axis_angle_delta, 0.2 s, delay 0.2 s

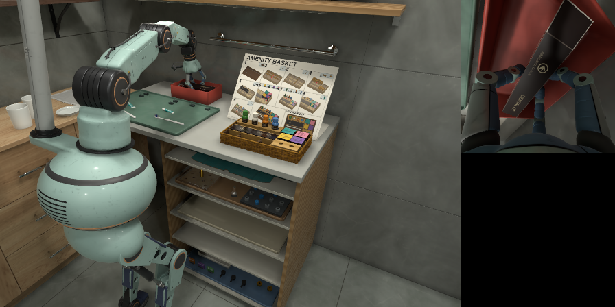R 710 188 891, 22 -3 -97, 98 -1 22, 38, tips 0 -32 146, 19 15 144, -19 15 144. Base. Camera -613 -717 1390, 77 40 -50, 47 -88 2

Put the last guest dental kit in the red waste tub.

position: 0.0 0.0 -0.1; gripper: 5.8; thumb: 0.0 -0.8 0.0; index: 1.6 0.5 0.2; middle: -1.6 0.5 0.2
